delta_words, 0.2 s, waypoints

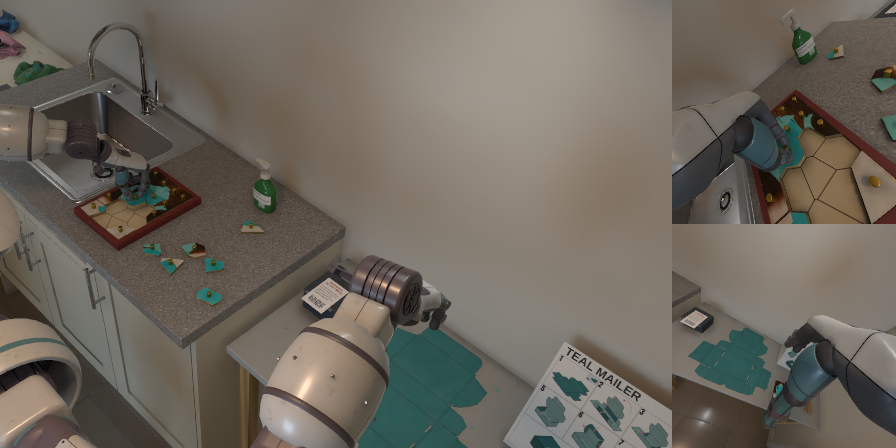R 208 931 758, 0 100 0, 72 0 70, 119, tips 21 -14 152, 30 130 154, 6 130 155. L -461 1314 1543, 1 100 1, -79 1 -61, 0, tips 21 -45 153, 24 -73 155, 9 -54 86. Base. Camera 2286, 6 66 74, 100 -10 0

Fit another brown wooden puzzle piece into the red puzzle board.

R right 0t500500500i500500500m500500500 L down 3 away 1 tipaway 0t500496499i500504500m500500501 B500500500
